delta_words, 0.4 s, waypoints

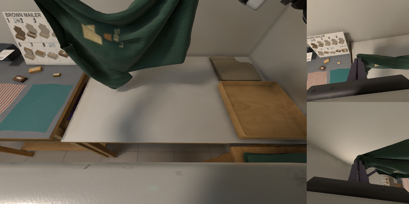R 133 -12 412, -73 -29 62, -40 92 -4, 4. L -360 49 466, 0 85 52, 100 0 0, 2. Base. Head 0 56. Camera 1357, 0 83 56, 100 0 0

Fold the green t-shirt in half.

R right 7 up 1 away 7 tipnear 12 ccw 2 tipleft 11 close 4 L up 1 tipaway 0 close 2 E500499
